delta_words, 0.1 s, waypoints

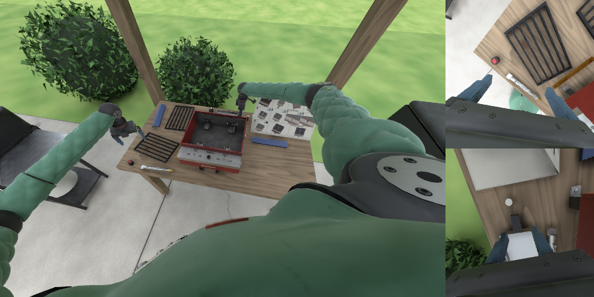R 143 808 880, 0 100 -1, -14 -1 -99, 48. L -516 685 518, 0 100 0, 93 0 36, 110. Base. Head -21 56. Camera 891, 0 83 56, 100 0 0

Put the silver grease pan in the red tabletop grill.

R right 2 down 8 away 4 cw 3 close 1 L left 1 tipaway 0 B500500500 E500500
